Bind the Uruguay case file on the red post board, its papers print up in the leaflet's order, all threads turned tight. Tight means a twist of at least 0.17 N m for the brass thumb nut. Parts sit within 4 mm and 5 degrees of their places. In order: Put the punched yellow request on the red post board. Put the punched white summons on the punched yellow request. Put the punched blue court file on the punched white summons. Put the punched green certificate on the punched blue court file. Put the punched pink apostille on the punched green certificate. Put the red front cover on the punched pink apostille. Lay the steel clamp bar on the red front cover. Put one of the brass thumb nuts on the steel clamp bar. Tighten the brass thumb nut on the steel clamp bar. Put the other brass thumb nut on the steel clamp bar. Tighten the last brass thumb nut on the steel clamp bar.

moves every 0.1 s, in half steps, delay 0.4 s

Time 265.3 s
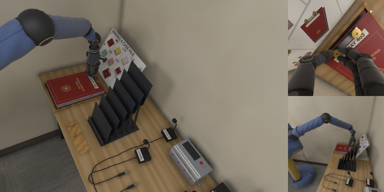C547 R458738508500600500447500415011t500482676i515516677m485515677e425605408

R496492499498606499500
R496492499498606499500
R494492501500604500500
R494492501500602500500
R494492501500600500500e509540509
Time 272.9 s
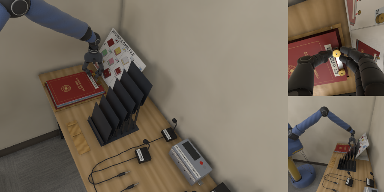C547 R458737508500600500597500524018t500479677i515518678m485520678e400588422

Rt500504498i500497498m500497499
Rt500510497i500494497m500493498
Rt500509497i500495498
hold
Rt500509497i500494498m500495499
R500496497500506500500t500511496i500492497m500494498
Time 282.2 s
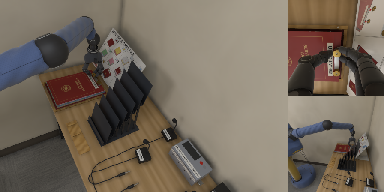C547 R457738507500600500588500548019t500478676i515518677m485522679e435620402

R497488498
R497484498500494500500
R498484499500460500500
R500488497500422500500
R498496496500404500500
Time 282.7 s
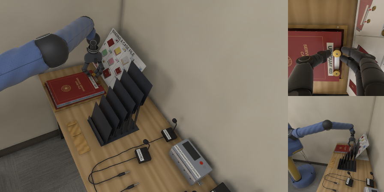C547 R457738507500600500587500548028t500474676i515525678m485525679e435620402

R498502496500408500500
R500504497500442500500
R500506497
hold
hold
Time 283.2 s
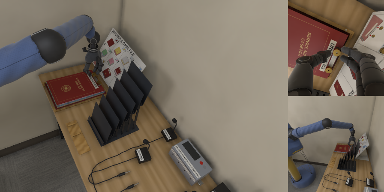C547 R457736507500600499556500583028t500474676i515525678m485525679e432615403

R497496498
hold
hold
hold
R498498499t500505500i500496500m500494499
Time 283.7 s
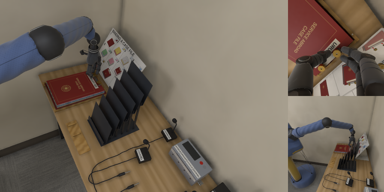C547 R458737507500600499533501594028t500474676i515525678m485525679e431613404

R498500499
R498500499i500496500m500494499
R498498499502502501500t500505500i500496500m500495500
R498496499500520500500t500499500i500496500m500496500
R497496498501538498500t500499500i500496500m500499500
R497496498501548498500i500496501m500501500
R498496499500550500500i500496501
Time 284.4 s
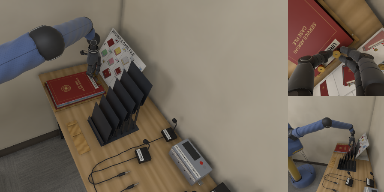C547 R457738507500600499533501594018t500479677i515520678m485518678e431614404

R498496499500550500500i500495500
R497498498500548500500i500494500
R498498496500548500500t500501499i500499499m500498499
R498496496498546499500t500509497i500494497m500492497
R498496496498530499500t500517494i500488495m500486495
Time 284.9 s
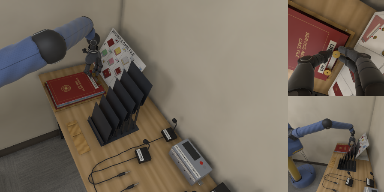C547 R457738507500600500569500573017t500478677i515514678m485520679e433617403

R498496496500510500500t500521491i500484493m500483493
hold
Ri500485493m500483493
Rt500515494i500488495m500487495
Rt500505499i500496499m500496499
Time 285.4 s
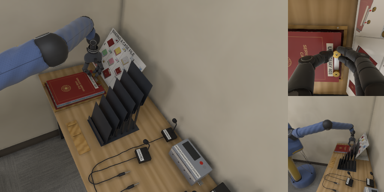C547 R457738507500600500588500548010t500481676i515511677m485517678e434619403

Rt500499500i500501500m500501500
R498494496t500498500i500502500m500502500
Rt500497500i500503500m500503500
Rt500496500i500504500m500504500
Rt500494500i500511500m500505500
Rt500497500i500512500m500503500
hold
Ri500503500
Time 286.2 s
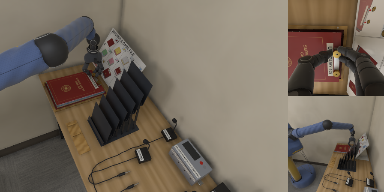C547 R457738507500600500588500548017t500478676i515514678m485520678e434619402

R497494500i500499500
R498488499
R498484499500494500500m500501500
R498486496500458500500
R498490496500420500500
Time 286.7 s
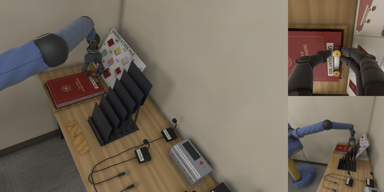C547 R457738507500600500587500548028t500474676i515526678m485524678e434619402

R498494496500400500500
R500498497502396501500
R498502499502416501500
R498506496500458500500
R498504496
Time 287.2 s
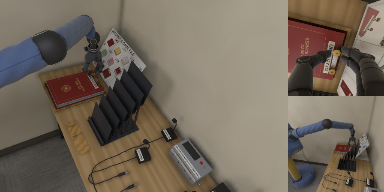C547 R457736507500600499562500578028t500474676i515525678m485525678e432614403

hold
R498496499
hold
hold
R497496498
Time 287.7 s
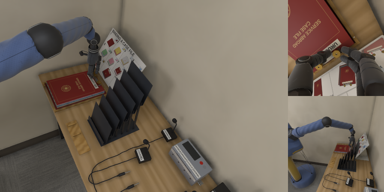C547 R458737507500600499519501598028t500474676i515524678m485525678e430612405

hold
Rt500504500i500496500m500495500
R500498497
R500500497t500504500i500496500m500495500
Rt500504500i500496500m500495500
R497496498501512498500t500504500i500496500m500495500
R497496498501536498500t500499500i500496500m500495500
R498496499500554500500i500496500m500499500
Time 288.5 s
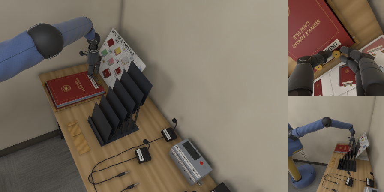C547 R458738507500600499519501598021t500478676i515521678m485521678e430612405

R498496499500558500500i500496500
R497498498500558500500i500496500m500500499
R497496498500558500500t500504499i500499499m500495498
R498496496500560500500t500512496i500493497m500488496
R498496496500560500500t500519492i500487494m500482493
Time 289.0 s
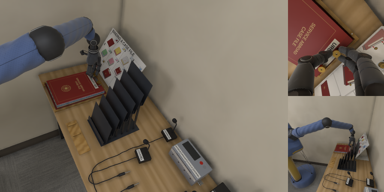C547 R458738507500600500546500589017t500477677i515516678m485518679e432615404

R497496498500546500500t500520491i500485494m500482493
R498496499500522500500m500482493
hold
Ri500488495
hold
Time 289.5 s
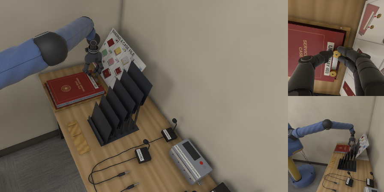C547 R457738507500600500583500556011t500481675i515513677m485516678e434619402

Rt500510497i500494498m500491497
R498494496t500501500i500499500m500499500
Rt500499500i500501500m500501500
Rt500498500i500503500m500502500
Rt500497499i500504499m500503499
Rt500494500i500509500m500506500
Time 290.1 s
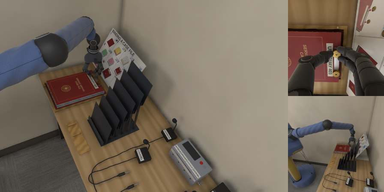C547 R457738507500600500587500549012t500480676i515512677m485517678e434619402

Ri500511501m500506500
Rt500498501m500504500
R498490499i500504501
R498484499
R497478498
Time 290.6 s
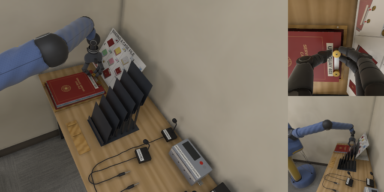C547 R457738507500600500588500548025t500474676i515521677m485523678e434619402

R497474498
R498474496498476499500
R501480496500436500500
R503486492500410500500
R506492485500400500500
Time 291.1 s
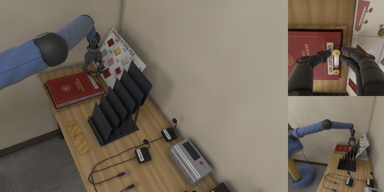C547 R457734507500600500588500548028t500474676i515525678m485525678e434618402

R507494483502398501500e493486503
R510496480502398501500
R512498477500396500500
R513496475500394500500
R514496473502394501500
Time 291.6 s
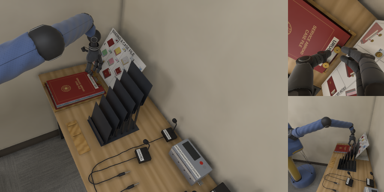C547 R459732505500600500538500593028t500474676i515525678m485525678e432612402

R515496472503394500500
R515496472503394500500
R514496473500392500500
R514496473500392500500
R512496477500394500500
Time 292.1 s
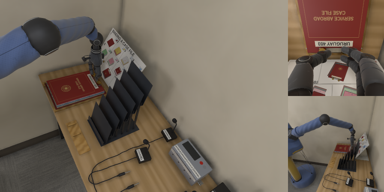C547 R463732499500600500445500583028t500475676i515525678m485525678e430604399

R512496477503394500500
R508496481503394500500
R506496482502394501500
R503494490500394500500
R500498493500394500500
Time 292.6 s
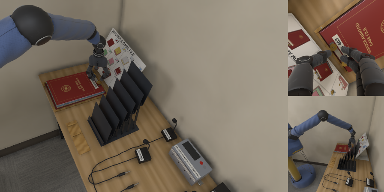C547 R468732493500600500401500489028t500475676i515525678m485525678e424592398

R498502496503394500500
R498508496502406501500
R500512497502444501500
R500518497
R500516497e522530501
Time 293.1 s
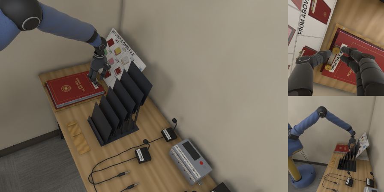C547 R469733491500600499455500411028t500475676i515525678m485525678e415585404

R498512499e521528498
R497504498e515524503
R497500498
hold
hold
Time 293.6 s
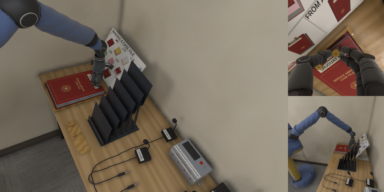C547 R469737490500600500478500402028t500475676i515525678m485525678e414586407

hold
R497498500t500505500i500495500m500495500
R496500502
Rt500505500i500495500m500495500
R498496499500504500500t500505500i500495500m500495500
R498496496500524500500t500505500i500495500m500495500
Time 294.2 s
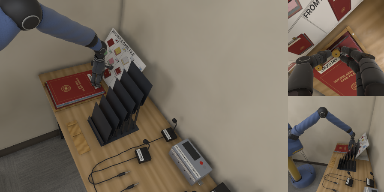C547 R469738491500600500478500403026t500476676i515524678m485524678e415588406

R498498496500546500500t500499500i500500499m500495500
R498498499498556499500i500500499m500495500
R497496500498560499500t500503499i500498500m500499500
R497496498500560500500t500511496i500492498m500495497
R497498498501560498500t500519493i500486496m500488495
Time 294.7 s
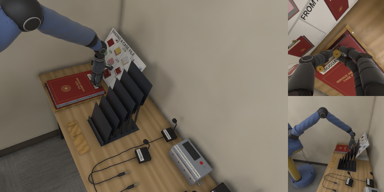C547 R469738491500600500462500408016t500479677i515519678m485516678e417589405

R498498499500558500500t500524489i500482493m500483492
R497496498500554500500m500486494
R498496496500536500500m500488495
hold
Rm500485494
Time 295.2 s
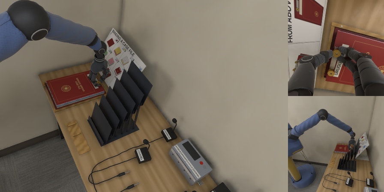C547 R469738491500600500422500437011t500481676i515518678m485512677e422592401

hold
Rt500517493i500487495m500489496
Rt500506498i500496499m500496499
Rt500499500i500501500m500501500
Rt500498500i500502500m500502500
Rt500497500i500503500m500504500
Rt500497500i500504500m500505500
Rt500488499i500512500m500514500
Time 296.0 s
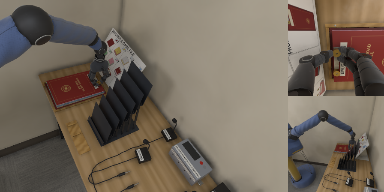C547 R469738491499600500411500454013t500480677i515517678m485514678e425595399

Rt500485500i500515500m500518501
Rt500489500
Rm500508500
hold
hold
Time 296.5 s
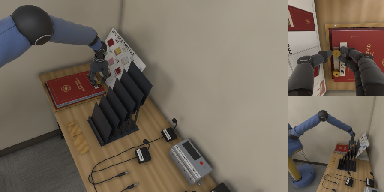C547 R469738491500600500411500454032t500471677i515526678m485524678e425595399

R497492498
R497476498
R497454498
R494430495
R487414493
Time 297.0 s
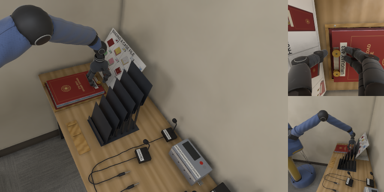C547 R469738491500600500411500454049t500463677i515535678m485535678e425594399

R474410484498498499500
R459416475
R447426467499496502500
R443436466499494502500
R453452469
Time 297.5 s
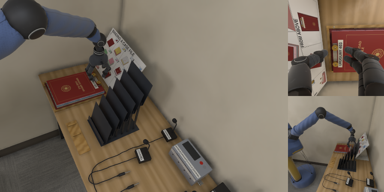C547 R467723490500600501411500454050t500463677i515535678m485535678e423587395

R466466478497498500500
R483482490
hold
R497498498
hold
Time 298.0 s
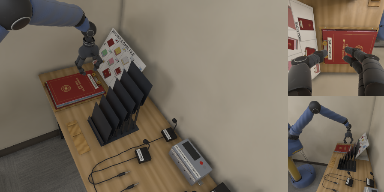C547 R454706482500600500413500451050t500463677i515535678m485535678e418572382

hold
hold
hold
hold
hold
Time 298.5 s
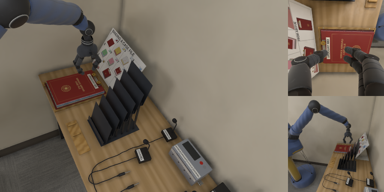C547 R454706482500600500413500451050t500463677i515535678m485535678e418571382

hold
hold
hold
hold
hold
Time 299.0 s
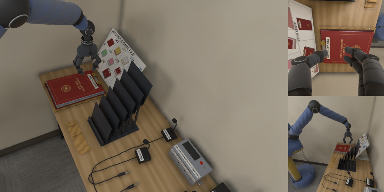C547 R454706482500600500413500451050t500463677i515535678m485535678e418571382

hold
hold
hold
hold
hold
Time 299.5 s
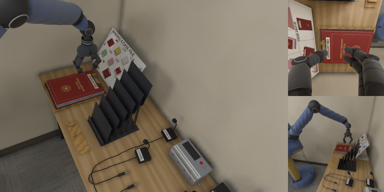C547 R454706482500600500413500451050t500463677i515535678m485535678e418571382

done
